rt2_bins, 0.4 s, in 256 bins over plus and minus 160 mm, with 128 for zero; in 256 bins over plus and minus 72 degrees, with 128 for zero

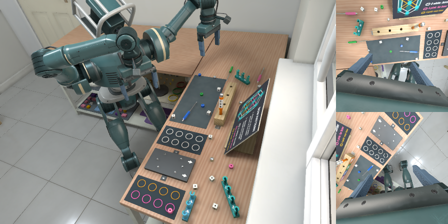R 416 -17 1100, 0 0 -100, 0 -100 0, 110. L 290 382 1073, 6 2 -100, 33 -94 0, 104. Base. Camera 1105 -186 1638, -68 25 -69, 46 88 -13

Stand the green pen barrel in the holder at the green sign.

0 128 128 128 128 128 128 0 103 171 95 131 120 171 140 128 128 128
